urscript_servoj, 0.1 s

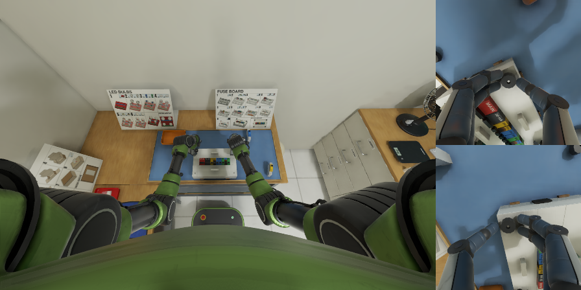R joints -18 5 74 -19 -43 -150, 538 -99 93, 0 0 -100, -100 4 0, 31, tips 0 -26 145, 12 23 146, -12 23 146. L joints -6 4 76 23 -45 144, 535 144 92, 0 -1 -100, 86 -51 0, 23, tips 0 22 143, 12 -17 145, -12 -20 146. Torso joints 841. Base. Head 0 63. Camera 98 1 1027, 45 0 -89, 0 -100 0
servoj([-0.3131, 0.0948, 1.2999, -0.3368, -0.7523, -2.6132]) # right
rq_move(192) # right
set_thumb([0.000, -0.026, 0.145]) # right
set_index([0.012, 0.023, 0.146]) # right
set_middle([-0.012, 0.023, 0.146]) # right
servoj([-0.1018, 0.0670, 1.3331, 0.3947, -0.7872, 2.5195]) # left
rq_move(208) # left
set_thumb([0.000, 0.022, 0.143]) # left
set_index([0.012, -0.017, 0.145]) # left
set_middle([-0.012, -0.020, 0.146]) # left
set_torso([0.841])
set_base([0.000, 0.000, 0.0000])
set_head([0.0006, 1.0984])

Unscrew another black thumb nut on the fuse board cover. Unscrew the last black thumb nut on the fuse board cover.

servoj([-0.3539, 0.1302, 1.2588, -0.5451, -0.8885, -2.2248]) # right
set_thumb([0.000, -0.025, 0.146]) # right
set_index([0.012, 0.024, 0.146]) # right
set_middle([-0.012, 0.024, 0.147]) # right
servoj([-0.0638, 0.1032, 1.2932, 0.5727, -0.9347, 2.1509]) # left
rq_move(202) # left
set_thumb([0.000, 0.022, 0.145]) # left
set_index([0.012, -0.022, 0.146]) # left
set_middle([-0.012, -0.022, 0.146]) # left
set_base([0.000, 0.000, 0.0002])
set_head([0.0017, 1.0975])
